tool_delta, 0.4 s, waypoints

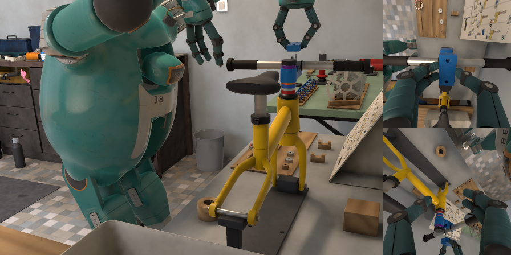R 38 131 967, 24 96 12, -44 0 90, 58, tips 0 -38 145, 12 37 147, -12 37 147. L 266 117 1072, -1 100 0, 90 0 -44, 26, tips 0 22 145, 12 -21 146, -12 -21 146. Base. Camera 522, -2 30 95, 100 6 0

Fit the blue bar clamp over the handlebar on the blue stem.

R500500500500500500499t500501500i500500500m500500500 L499497514501498498485t500475489i500520493m500520493 B500500500
